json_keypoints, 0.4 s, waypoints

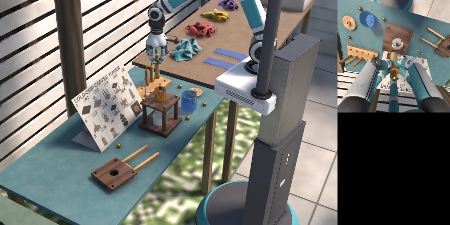R 499 231 381, 1 0 -100, 50 87 0, 16, tips 0 -15 146, 15 -5 146, 10 14 147, -9 13 146, -14 -4 146. Base. Camera -779 1612 1438, 53 -61 -59, -75 -66 0
{"arm": {"points": [497.9, 231.3, 501.0, 489.7, 215.9, 381.0, 507.5, 246.9, 381.1], "thumb": [0.0, -14.9, 146.4], "index": [15.5, -5.1, 146.4], "middle": [9.7, 13.8, 146.6], "ring": [-9.2, 12.8, 146.3], "little": [-14.1, -4.4, 145.8]}, "base": [0.0, 0.0, 0.000]}

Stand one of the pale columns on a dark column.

{"arm": {"points": [422.8, 274.4, 469.8, 417.2, 265.5, 349.8, 427.8, 283.9, 349.9], "thumb": [0.0, 5.6, 133.6], "index": [-12.1, 5.0, 126.4], "middle": [-6.3, -11.1, 125.6], "ring": [7.6, -9.4, 127.3], "little": [10.9, 3.5, 127.8]}}
